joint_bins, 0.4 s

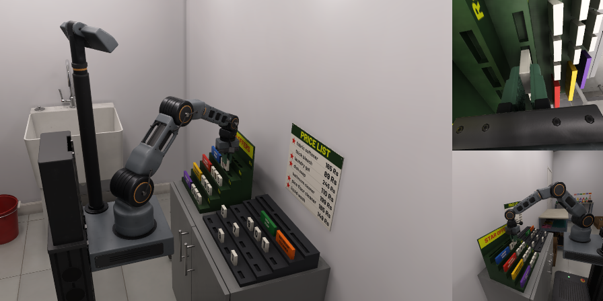R joints -30 38 80 0 62 -59, 525 269 199, 0 1 -100, -100 2 0, 11. Torso joints 523. Base. Camera -90 -1188 978, 35 84 -42, 93 -37 4

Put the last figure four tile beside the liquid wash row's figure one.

128 129 130 128 125 128 0 128 128 128 128
